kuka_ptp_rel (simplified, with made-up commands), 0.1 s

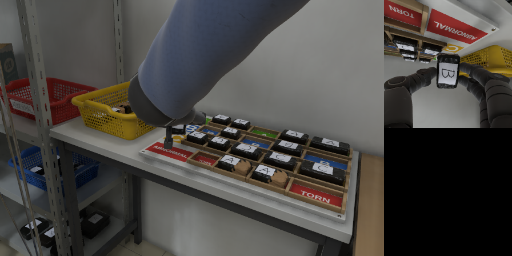R joints 4 78 -77 127 34 -13 -47, 465 -316 104, 75 44 -49, -50 87 0, 44, tips 0 -34 176, 15 32 178, -15 32 178. Torso joints 889. Base. Camera -123 -772 398, 76 52 -39, 59 -81 5

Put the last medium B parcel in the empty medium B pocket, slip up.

PTP_REL {A1 2.48, A2 1.28, A3 1.27, A4 -0.18, A5 -7.03, A6 0.09, A7 2.24}
GRIP(29.0)
